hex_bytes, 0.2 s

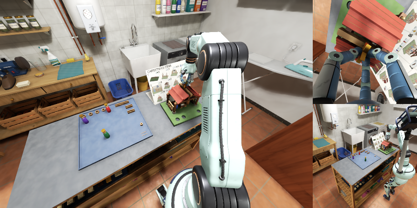R 213 438 616, 3 100 -8, -40 9 91, 6, tips 0 -15 147, 7 6 145, -6 6 145. Base. Camera 684, 0 73 69, 100 0 0

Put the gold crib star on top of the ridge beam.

8007FF808800800800FFF8007B682282682880D7D5831818800800800
